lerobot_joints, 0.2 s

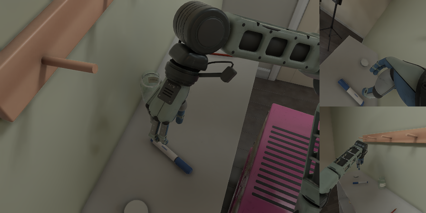R joints -11 -41 -56 87 -13 85 -37, 287 -479 151, 0 0 -100, 97 -22 0, 44, tips 13 11 105, 20 68 105, 5 68 105, -9 34 56, -18 33 50. Camera 560 -339 648, -51 -30 -80, -44 89 -5
{"j1.pos": -10.8, "j2.pos": -40.7, "j3.pos": -55.8, "j4.pos": 86.6, "j5.pos": -12.6, "j6.pos": 84.9, "j7.pos": -36.9, "grip.pos": 55, "thumb_x.pos": 12.7, "thumb_y.pos": 11.4, "thumb_z.pos": 104.6, "index_x.pos": 19.7, "index_y.pos": 67.8, "index_z.pos": 105.3, "middle_x.pos": 5.1, "middle_y.pos": 68.5, "middle_z.pos": 105.4, "ring_x.pos": -8.5, "ring_y.pos": 33.8, "ring_z.pos": 55.9, "little_x.pos": -18.0, "little_y.pos": 32.7, "little_z.pos": 50.4}

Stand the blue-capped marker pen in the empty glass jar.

{"j1.pos": -10.4, "j2.pos": -42.3, "j3.pos": -59.7, "j4.pos": 90.9, "j5.pos": -15.1, "j6.pos": 79.2, "j7.pos": -37.5, "grip.pos": 57, "thumb_x.pos": 12.8, "thumb_y.pos": 10.1, "thumb_z.pos": 104.6, "index_x.pos": 19.7, "index_y.pos": 68.4, "index_z.pos": 105.3, "middle_x.pos": 5.1, "middle_y.pos": 68.9, "middle_z.pos": 105.4, "ring_x.pos": -8.6, "ring_y.pos": 33.9, "ring_z.pos": 56.1, "little_x.pos": -17.8, "little_y.pos": 32.7, "little_z.pos": 50.6}
